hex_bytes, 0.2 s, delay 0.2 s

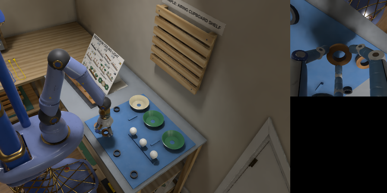R -141 1138 829, 0 100 0, -63 1 78, 48, tips 0 -31 146, 29 17 146, -28 16 146. Base. Camera 1200, 6 70 71, 100 -8 0

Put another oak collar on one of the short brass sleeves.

69AA5370380B7E0730C41800800800800800800800800800800800800
